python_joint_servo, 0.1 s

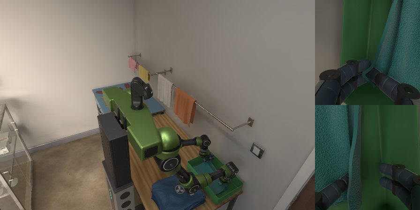R joints 6 25 67 9 -101 -11, 670 -232 58, 52 20 -83, 85 -2 53, 35, tips 0 -27 146, 12 25 147, -12 25 146. L joints -23 31 63 9 -95 16, 681 -38 97, 57 -18 -80, -81 2 -59, 0, tips 0 5 145, 12 -4 147, -12 -4 147. Torso joints 673. Base. Camera -287 -760 1349, 43 73 -54, 87 -49 3
right.servo_j([0.105, 0.429, 1.174, 0.151, -1.766, -0.195])
right.gripper.move(0.035)
right.move_thumb(0.000, -0.027, 0.146)
right.move_index(0.012, 0.025, 0.147)
right.move_middle(-0.012, 0.025, 0.146)
left.servo_j([-0.395, 0.543, 1.095, 0.149, -1.661, 0.280])
left.gripper.move(0.000)
left.move_thumb(0.000, 0.005, 0.145)
left.move_index(0.012, -0.004, 0.147)
left.move_middle(-0.012, -0.004, 0.147)
torso.move(0.673)
base.move(0.000, 0.000, 0.000)

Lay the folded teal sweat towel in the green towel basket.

right.servo_j([0.112, 0.409, 1.212, 0.130, -1.749, -0.188])
right.gripper.move(0.029)
right.move_thumb(0.000, -0.024, 0.145)
right.move_index(0.012, 0.024, 0.147)
right.move_middle(-0.012, 0.023, 0.146)
left.move_thumb(0.000, -0.028, 0.121)
left.move_index(0.012, 0.023, 0.130)
left.move_middle(-0.012, 0.022, 0.131)
